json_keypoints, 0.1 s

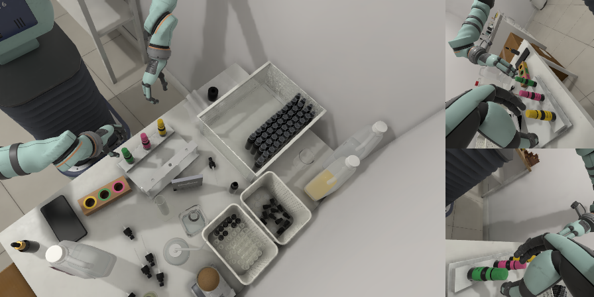R 524 59 139, 27 21 -94, -61 79 0, 41, tips 12 13 105, 21 66 105, 5 66 105. L 470 246 168, 30 8 -95, -30 95 -1, 38, tips 12 -14 104, 20 -65 105, 6 -65 105. Base. Camera 917 9 928, -23 32 -92, 66 74 9
{"right": {"points": [491.1, 33.4, 252.1, 542.2, 34.7, 139.4, 505.0, 82.6, 139.4], "thumb": [12.1, 13.0, 104.7], "index": [20.7, 66.2, 104.8], "middle": [5.3, 66.2, 105.1]}, "left": {"points": [433.7, 236.4, 282.1, 461.2, 274.1, 167.7, 478.9, 218.5, 168.6], "thumb": [12.2, -13.7, 104.2], "index": [20.0, -64.7, 105.5], "middle": [5.7, -64.7, 104.9]}, "base": [0.0, 0.0, 0.000]}

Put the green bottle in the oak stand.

{"right": {"points": [490.7, 33.3, 252.3, 541.6, 34.7, 139.5, 504.7, 82.3, 139.5], "thumb": [12.4, 12.8, 104.6], "index": [20.7, 65.9, 104.8], "middle": [5.8, 65.6, 105.6]}, "left": {"points": [433.3, 236.2, 282.3, 460.8, 274.0, 167.9, 478.6, 218.2, 168.8], "thumb": [11.8, -13.6, 104.9], "index": [19.9, -65.2, 105.2], "middle": [5.8, -64.6, 105.0]}, "base": [0.1, 0.1, 0.000]}
